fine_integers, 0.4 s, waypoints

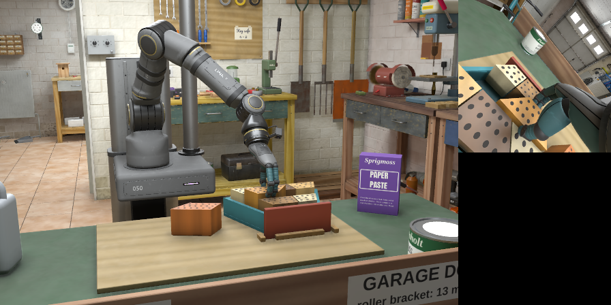R 456 253 941, 1 -3 -100, 100 2 1, 43, tips 13 12 105, 18 67 105, 3 68 106. Base. Camera 1537 -127 1286, -94 25 -21, 26 97 -1
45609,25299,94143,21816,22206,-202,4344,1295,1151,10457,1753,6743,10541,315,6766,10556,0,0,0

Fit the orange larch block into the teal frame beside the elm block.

45602,25293,94185,21813,22200,-193,4821,1306,901,10461,1776,7048,10536,312,7050,10558,-1,4,0
